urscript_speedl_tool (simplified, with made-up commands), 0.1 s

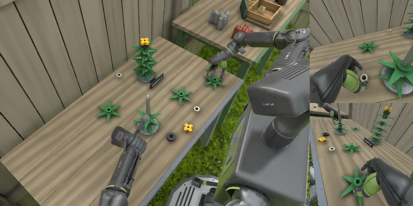R 341 923 878, -2 91 -41, -100 -1 3, 38, tips 15 10 124, 15 83 125, 6 44 74, -10 40 66, -21 39 59. L -96 922 508, 20 92 34, 87 -1 -49, 25, tips 15 -19 124, 15 -74 125, 6 -43 74, -10 -40 66, -21 -39 60. Base. Camera 1730, 2 80 60, 100 -2 0

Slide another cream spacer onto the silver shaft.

right: speedl(in_tool([0.000, 0.000, 0.000, 0.00, 0.00, 0.00]), a=5)
right: rq_move(153)
right: set_thumb([0.000, 0.000, 0.000])
right: set_index([0.000, 0.000, 0.000])
right: set_middle([0.000, 0.000, 0.000])
right: set_ring([0.000, 0.000, 0.000])
right: set_little([0.000, 0.000, 0.000])
left: speedl(in_tool([-0.021, -0.003, 0.033, 0.00, 0.00, 0.00]), a=5)
left: rq_move(190)
left: set_thumb([0.000, 0.000, 0.000])
left: set_index([0.000, 0.000, 0.000])
left: set_middle([0.000, 0.000, 0.000])
left: set_ring([0.000, 0.000, 0.000])
left: set_little([0.000, 0.000, 0.000])
set_base([0.000, 0.000, 0.00])
